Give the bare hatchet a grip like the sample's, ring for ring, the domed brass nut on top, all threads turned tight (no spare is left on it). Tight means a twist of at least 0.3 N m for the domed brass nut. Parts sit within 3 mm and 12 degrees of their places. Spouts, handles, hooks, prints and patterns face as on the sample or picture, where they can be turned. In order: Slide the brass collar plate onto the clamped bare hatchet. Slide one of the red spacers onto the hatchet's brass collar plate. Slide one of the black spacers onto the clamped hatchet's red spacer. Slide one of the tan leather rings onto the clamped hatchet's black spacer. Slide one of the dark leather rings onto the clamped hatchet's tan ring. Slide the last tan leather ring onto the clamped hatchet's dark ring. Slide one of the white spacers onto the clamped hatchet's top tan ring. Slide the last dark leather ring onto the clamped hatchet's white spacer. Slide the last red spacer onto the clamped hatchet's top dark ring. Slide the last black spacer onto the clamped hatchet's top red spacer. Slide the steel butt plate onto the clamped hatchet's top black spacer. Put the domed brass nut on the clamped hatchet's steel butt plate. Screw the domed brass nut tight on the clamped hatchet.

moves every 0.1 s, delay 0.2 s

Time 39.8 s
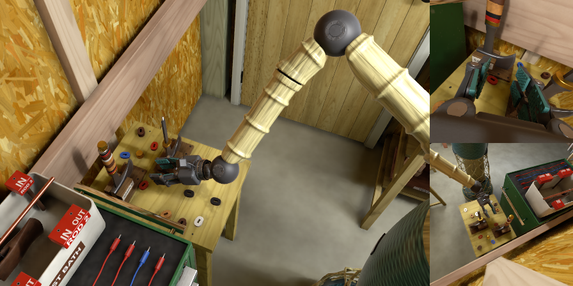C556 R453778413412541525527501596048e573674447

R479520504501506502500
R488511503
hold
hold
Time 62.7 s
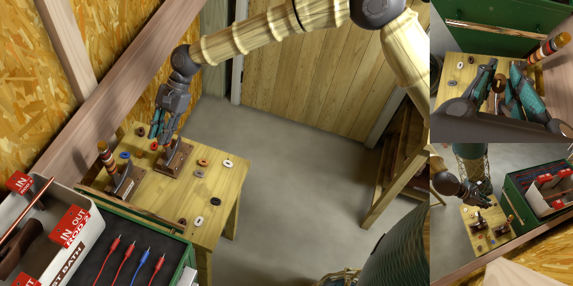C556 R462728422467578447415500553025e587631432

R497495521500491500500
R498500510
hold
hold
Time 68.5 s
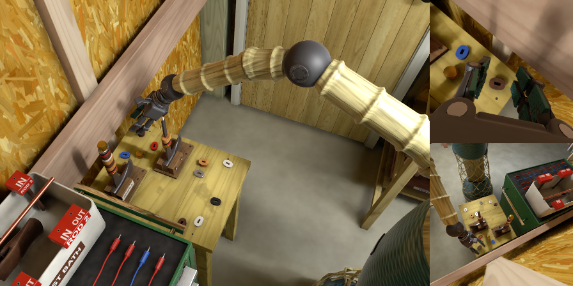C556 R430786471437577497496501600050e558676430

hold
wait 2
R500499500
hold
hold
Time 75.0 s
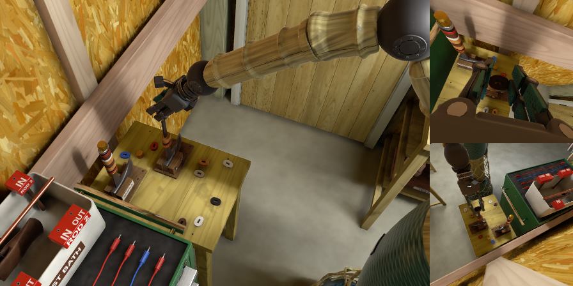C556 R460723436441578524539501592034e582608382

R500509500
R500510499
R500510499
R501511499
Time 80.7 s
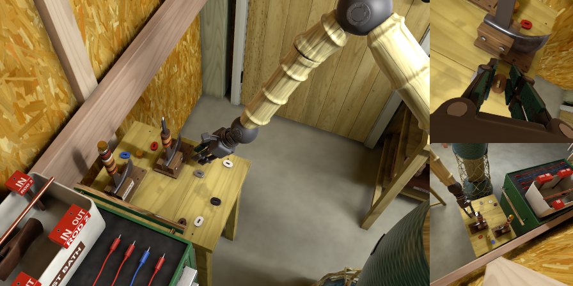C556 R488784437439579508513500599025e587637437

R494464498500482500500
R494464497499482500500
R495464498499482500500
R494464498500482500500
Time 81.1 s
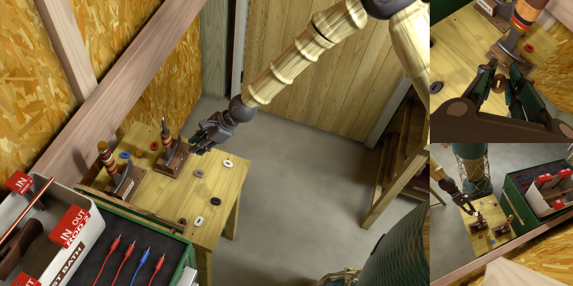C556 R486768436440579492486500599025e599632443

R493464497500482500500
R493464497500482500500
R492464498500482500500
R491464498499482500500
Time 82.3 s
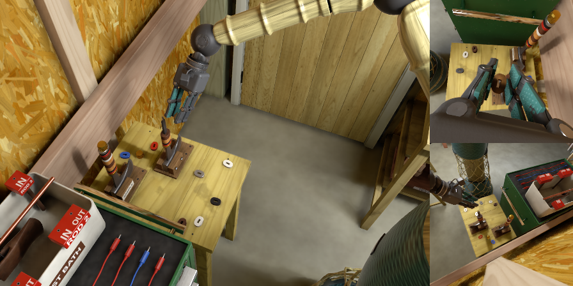C556 R471724434465579450418500557025e604641453

R479496501500488501500
R486499500500492501500
R493499500
hold
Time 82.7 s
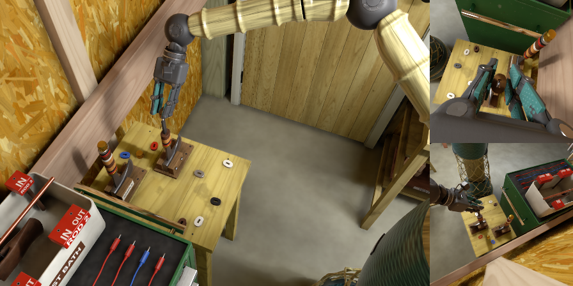C556 R462722435475579444409500541025e592649451

hold
hold
R500503499
R500505499500501500500
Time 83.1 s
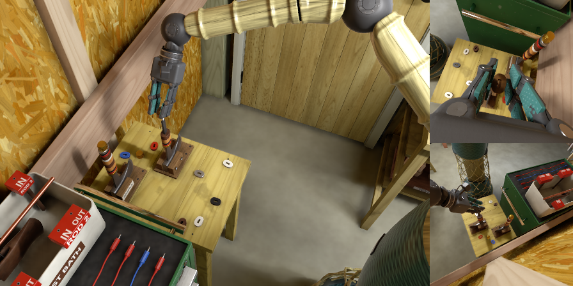C556 R461722434475579444409500541025e592649450

R500507499
R501508500
R500509500
R500509500e499507504
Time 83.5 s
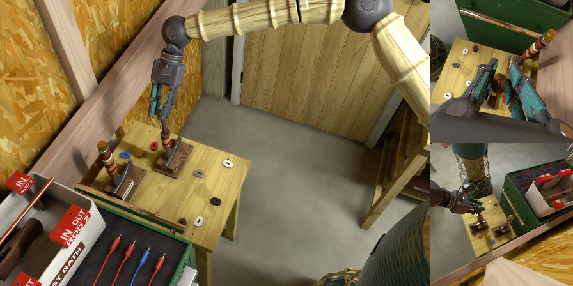C556 R461725434474579445409500541025e591650451

R500510499
R500512499
R500518499
R500525499
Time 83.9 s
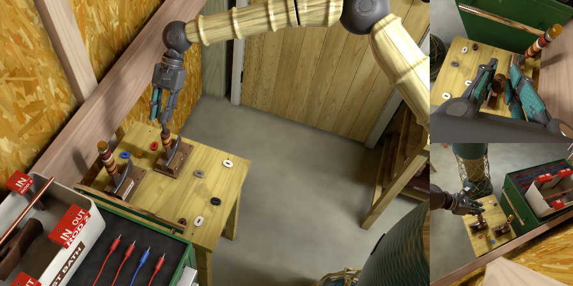C556 R461729434474579445409500541025e591652452

R500530499
R500531499
R500522499
R500511499
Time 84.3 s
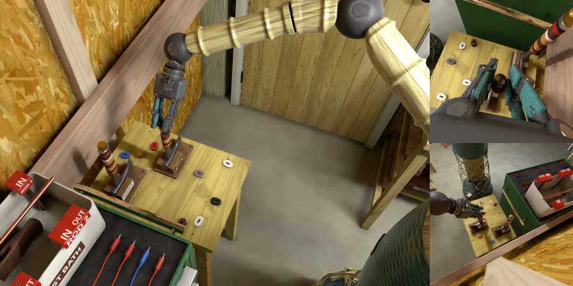C556 R461742434474579445409500541025e589658453

R501504499
hold
hold
R500500499500500500514
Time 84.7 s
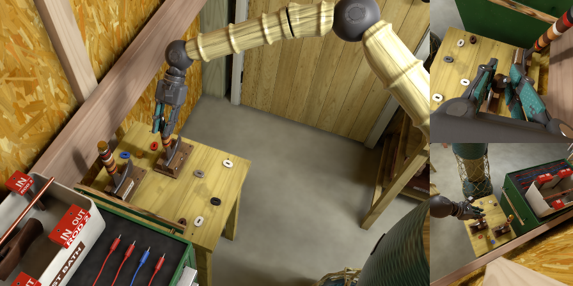C556 R461745434474579445409499541025e588659454

hold
hold
hold
R501500501
R504500507500502500500e506501505
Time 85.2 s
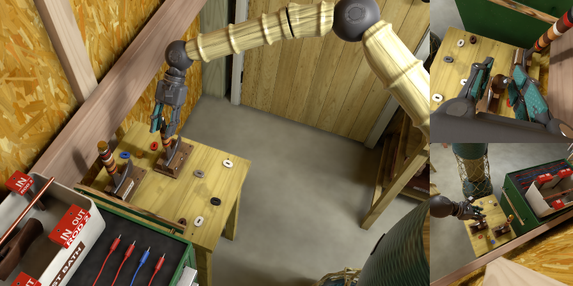C556 R461745434474579445409499541039e588659454

R507500514500505500500e512499508
R510500518500510500500e518493509
R512500518500515500500e522486509
R514500514500518500500e523481507
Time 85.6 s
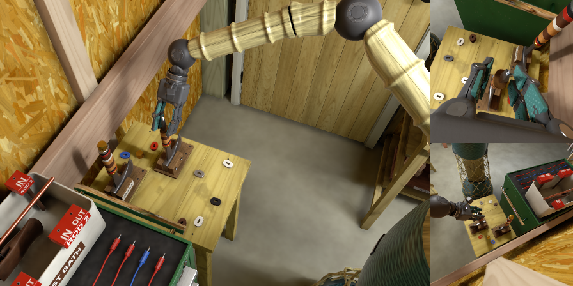C556 R463745438471579446411499546039e593658456

R515501510500519500500e523478503
R515503505500519499500e521476499
R516503502500519499500e518475496
R517503497501519500500
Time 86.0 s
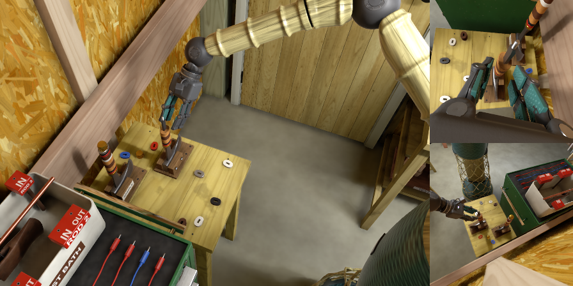C556 R469746444458579456427500569039e603649458

R518505491501519500500
R518507484500519499500
R519510478500518499511
R520514472500518499500
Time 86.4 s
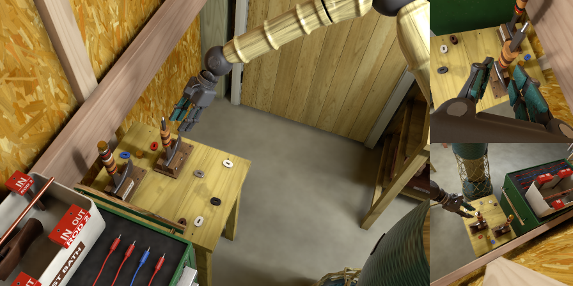C556 R477748442447579470450500587039e608636452

R519517465500519499500
R516522459501519500500
R513525456501519500500
R511528455500519499500
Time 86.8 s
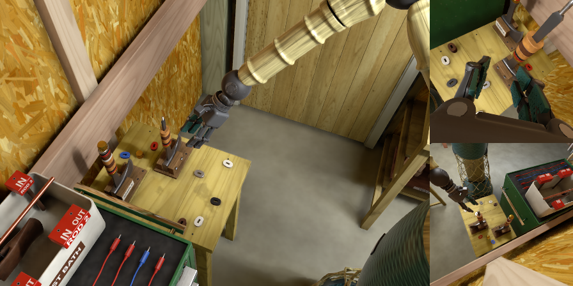C556 R485755428441580486477501597050e602623436

R507529455500518499500e455492440
R504530456500518499500
R501530457500519499500e454505439
R499531460500519500500e459514451
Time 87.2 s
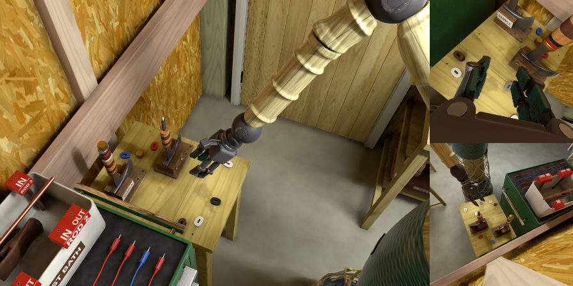C556 R489768409440580503506501600050e583620412

R497531462501519500500e464521466
R496530466501518500500e469526480
R495527469500517500500e473529494
R496521476500513499500e481527506
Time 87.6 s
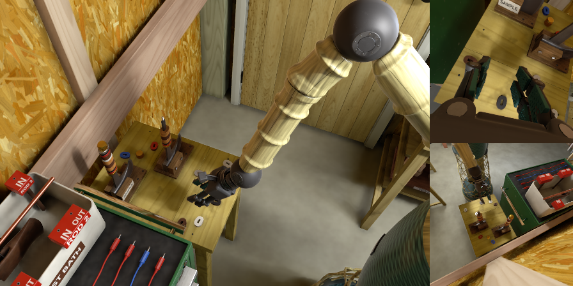C556 R487781391444580520534500594050e566628396

R497513485500509500500e488521511
R499506493500505500500e495512508
Re499504504
hold
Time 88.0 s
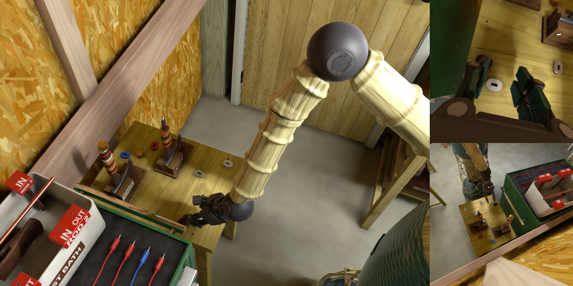C556 R486789382449580530550500586050e560637399

hold
R499506500
R499511500e496515515
R500514500e496519522
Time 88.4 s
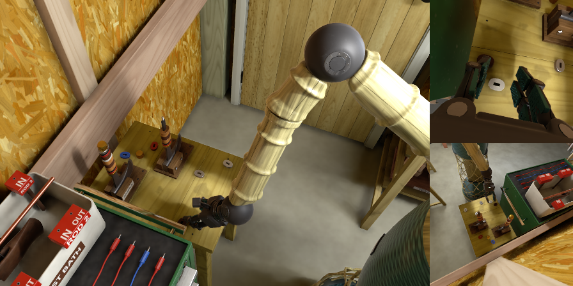C556 R485790382449580530551500586050e560638399

R500513501e497518519
R500508500e498511511
R500503499e499504504
Re500501501
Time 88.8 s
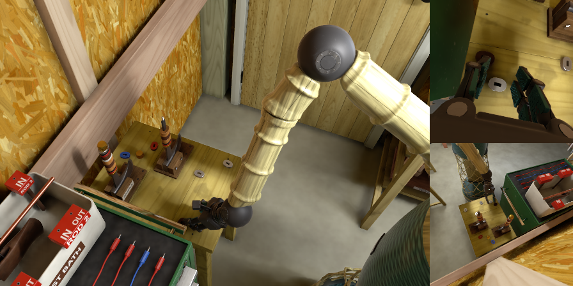C556 R485795382449581530551500586050e558645407

hold
R500500500499500500481
hold
R500500500500500500500
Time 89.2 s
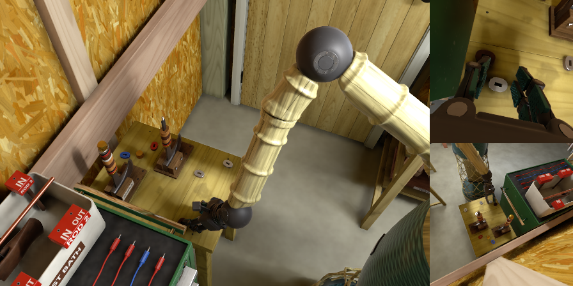C556 R485796382449581530551500586049e558646407

hold
hold
R501500500500500500495
hold
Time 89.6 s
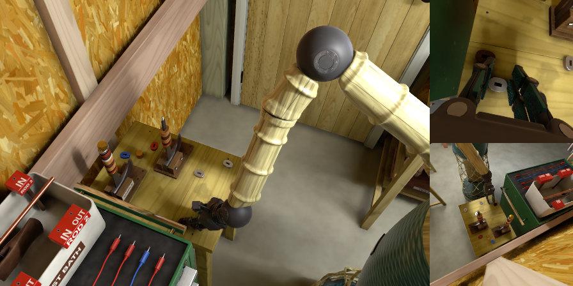C556 R485796382449581530551501586034e558646407

hold
hold
R499491502
R497481506e509483497
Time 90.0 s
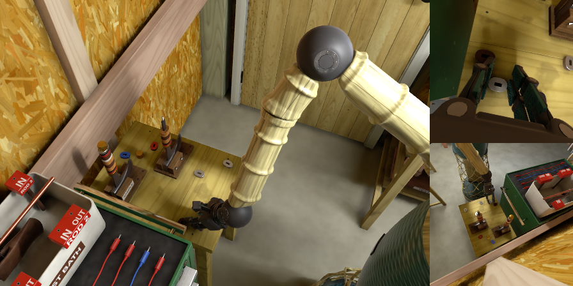C556 R485796382449581530551501586034e559646407

R495470513e516473497
R492462520e521468499
R490457525500499500500e525466499
R489456526e526466496
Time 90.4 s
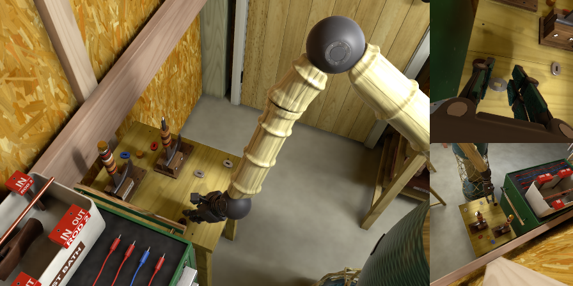C556 R483784388449581529551501586034e565635407

R489456525500499500500e525468493
R488456525501499500500e524470491
R487457526501498500500e522472489
R487457526500498500500e521474487
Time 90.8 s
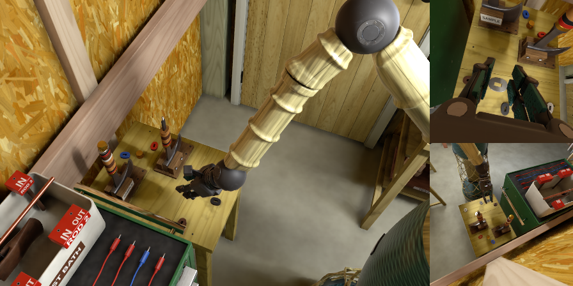C556 R479764399448580529549501587034e576621404

R487457526500498500500e520477489
R487457525500497500500e521482498
R486458526500497500500e523490517
R484459528500497500500
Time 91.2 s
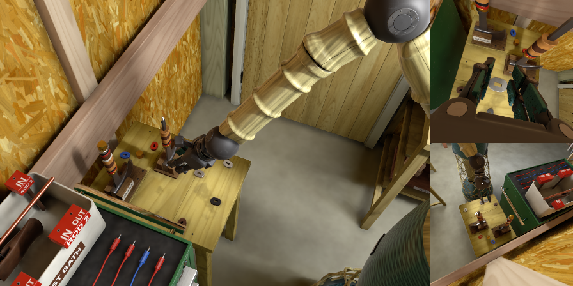C556 R473745410446580527545501589034e585611400

R483462530500496500500
R482466532500496500500
R480473534500496501500
R480480535500497501500
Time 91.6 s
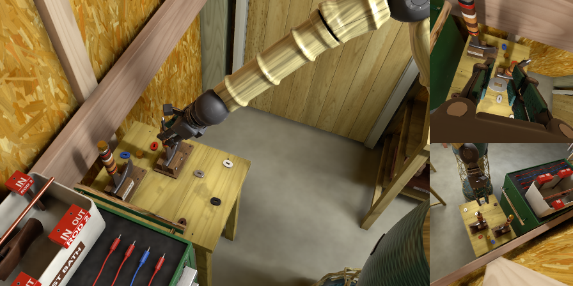C556 R466728423445580524541501591034e596613418

R484489528
R490496519501499500500
R495499509
hold
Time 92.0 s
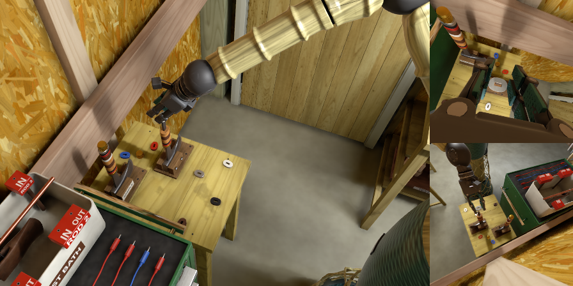C556 R459722436444580522538501593034e598621431

R500500500500500501500
hold
hold
R500503499
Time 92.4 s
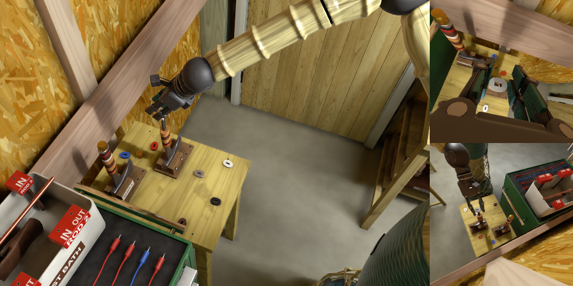C556 R459722437444580522538501593034e598621431

R500505499
R500507499
R500508499
R500509499
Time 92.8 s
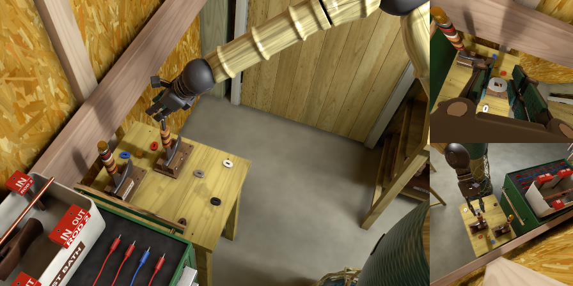C556 R459724437444580522538501593034e597622431

R500509499
R500509500
R500510500
R500515500
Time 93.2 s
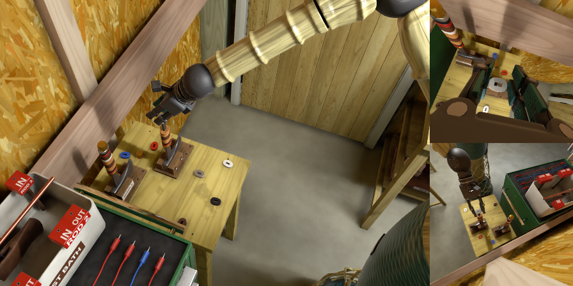C556 R459728436444580522538501593034e595623430

R500520500e489503494
R500522499e488503492
R500520499e489504494
R500514500e492504496
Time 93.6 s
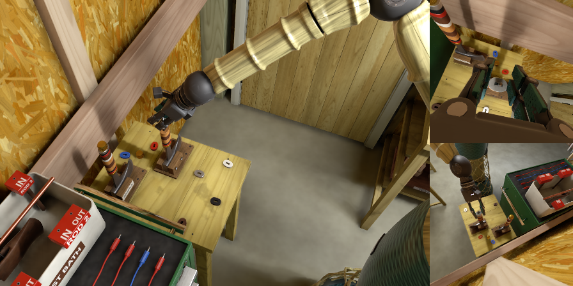C556 R459736436444580522538501593034e591624428

R500508500
hold
hold
R500501500500500499514
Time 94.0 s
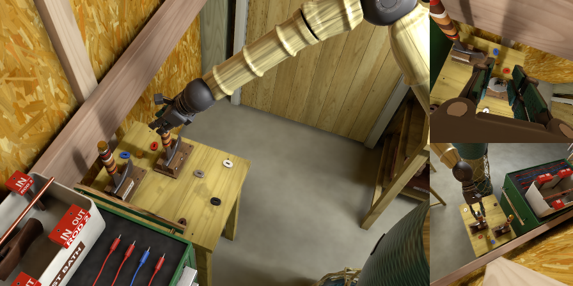C556 R459740436444580522538501593034e589625427

hold
hold
hold
R502499499
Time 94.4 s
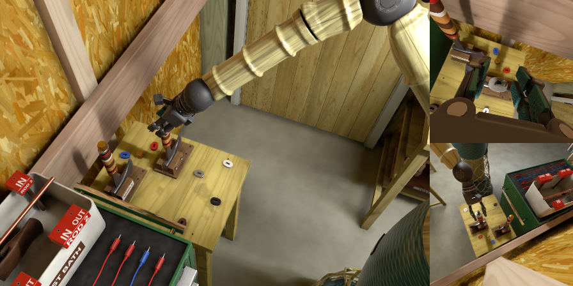C556 R459741437444580522538501593049e589625428

R509501496
R518504492
R527512485
R530521478
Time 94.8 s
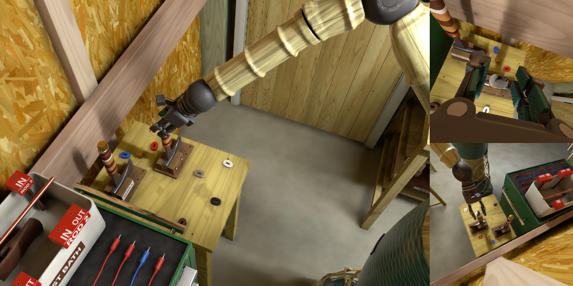C556 R463742435444580522538501593049e590622425

R525530471500500500500
R516535467
R509537463500500500500
R504536461500499501500
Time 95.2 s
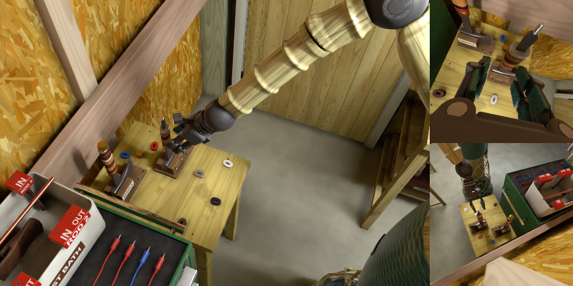C556 R473754422444580522537501593049e586619416

R499534457500498501500
R497532455e475527501
R496531455500499500500e473525494
R497530454500498500500e473526491
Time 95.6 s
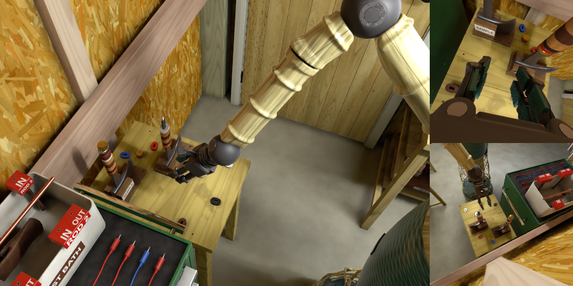C556 R473769404443580521536501593049e577631420

R497529455e474526490
R498527458e475525488
R499521467e480519489
R500515478e487514493
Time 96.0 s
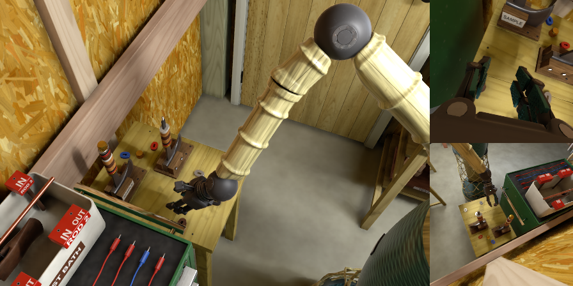C556 R472782385443580521535500594049e565642415

R501507490e494507497
R501503497e498503499
Re500500501
hold
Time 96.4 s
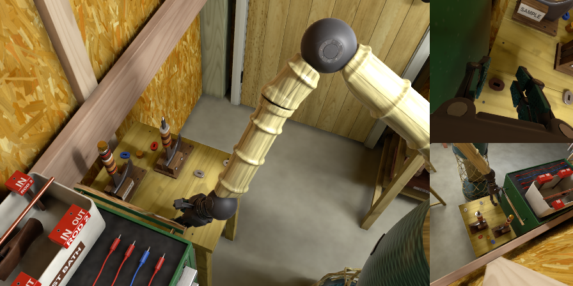C556 R472786379443580521535500594049e562646413

R500500500
R500507500
R500514500
R500519500
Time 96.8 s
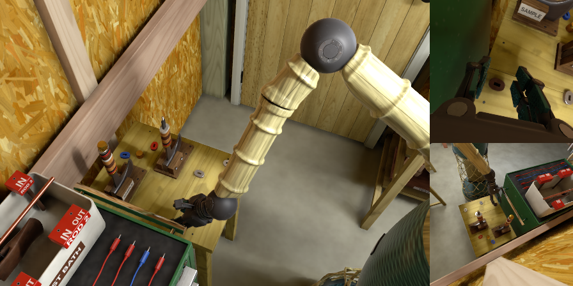C556 R472788379443580521535500594049e561647414

R501519500
R501512500e496511502
R500505500e498504500
Re500499500
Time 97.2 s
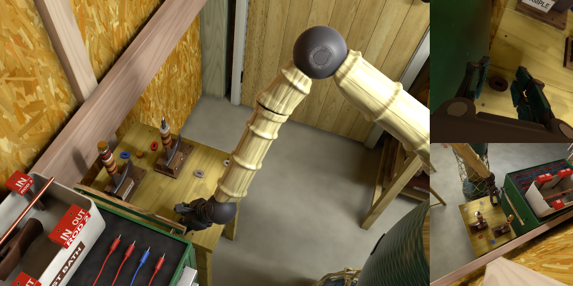C556 R472795379443580521535500594049e558653415

hold
R500500500500500500482
hold
hold
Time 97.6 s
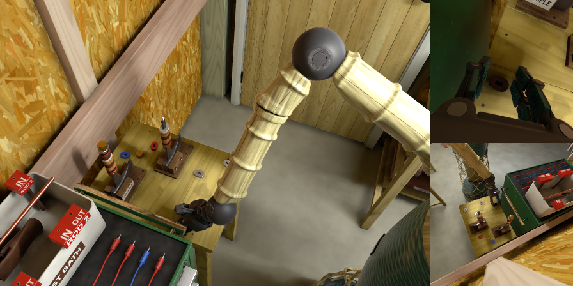C556 R472795379443580521535500594048e558653415

hold
hold
R500500499500500500495
hold
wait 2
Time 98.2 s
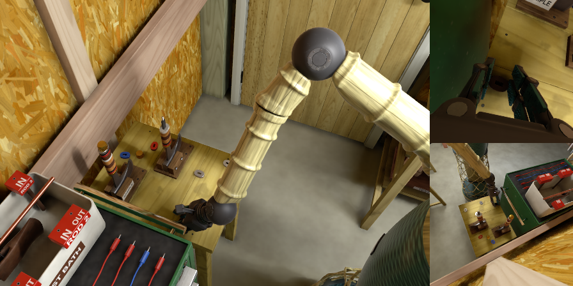C556 R472795379443580521535500594035e558653415

R500491503
R499481507500499501500
R498470513e516474501
R497463520
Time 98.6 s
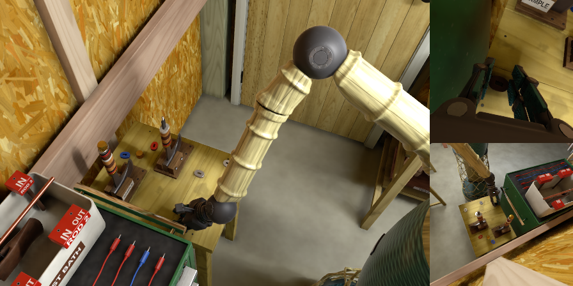C556 R471791381443579520534501594035e560650416

R495458525500499499500
R495457527
R495458527500499500500e523465493
R494458528
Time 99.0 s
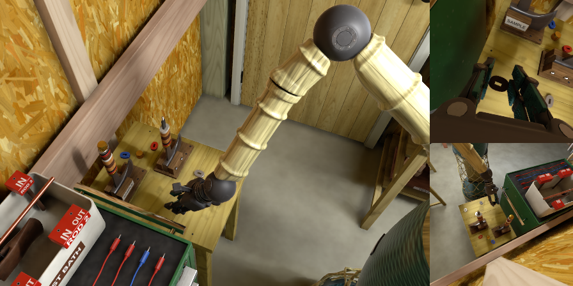C556 R470774391442579519533501594035e570635415

R494458527
R495458528
R494458528
R494458528500499500500
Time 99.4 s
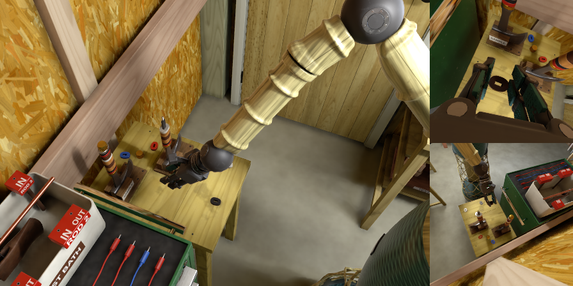C556 R468755403442579519532501595035e580621411

R494459528
R493459529
R492461532
R491463534
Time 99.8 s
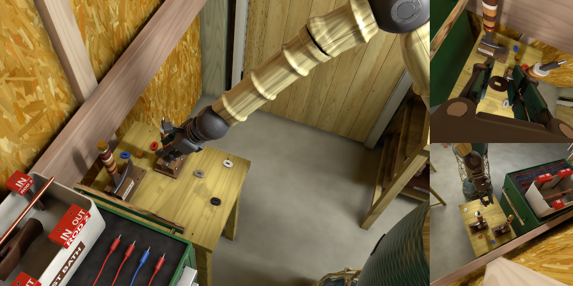C556 R465736415441579518531501595035e590613411

R490470535500499500500
R489478535
R490488530
R493496521
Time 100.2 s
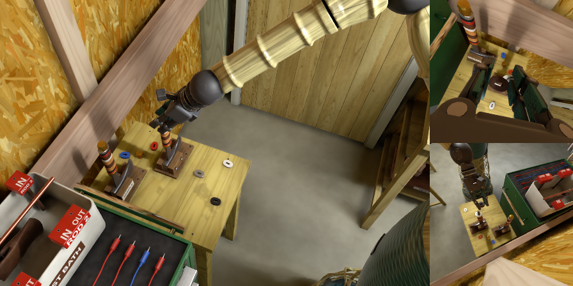C556 R461723431441579518530501595035e599619430

R497499509
R499499501
hold
hold
